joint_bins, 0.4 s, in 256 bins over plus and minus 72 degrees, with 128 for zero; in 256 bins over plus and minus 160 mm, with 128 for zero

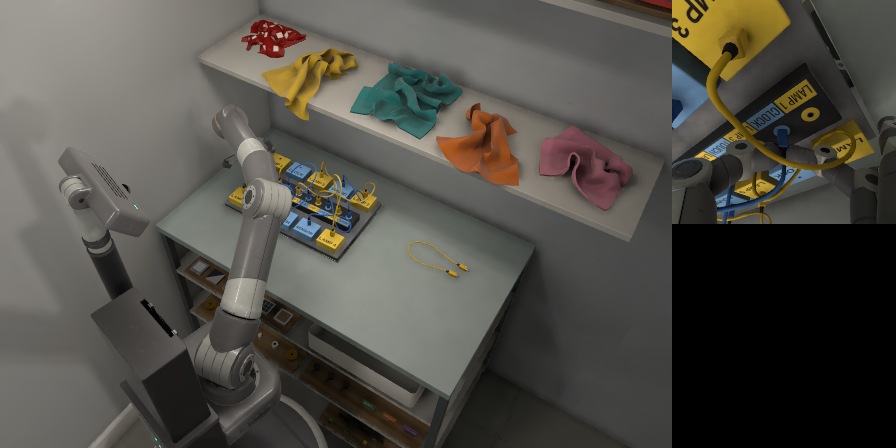R joints -22 48 52 70 -88 94 -15, 581 472 64, 37 -11 -92, 45 89 8, 4, tips 0 -15 158, 30 105 172, 0 12 160, -30 105 171. Torso joints 534. Base. Camera -233 -691 1381, 46 48 -74, 73 -69 0

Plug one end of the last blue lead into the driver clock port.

128 129 128 128 128 127 128 0 128 128 128 128 129 127 128 128 128 128 125 129 128 128 128 128
